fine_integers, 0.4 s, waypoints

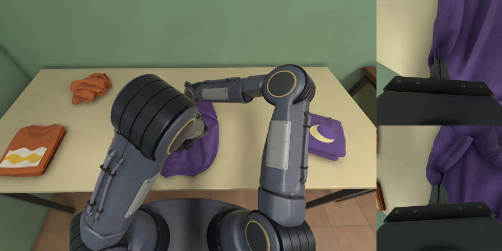R 559 77 53, 21 49 -85, 12 -87 -47, 3. L 382 83 47, 12 48 -87, 7 -88 -48, 2. Base. Head 0 54. Camera 46 -1 679, 58 0 -81, 0 -100 0
55918,7739,5281,-26151,-837,-3265,331,38182,8330,4659,-26313,-538,-1807,208,0,0,0,-16,9484

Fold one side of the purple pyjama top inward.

55891,6989,3430,-25091,-932,-3117,595,38189,7647,3123,-25348,-534,-1752,9,1,-7,-2,-23,9483
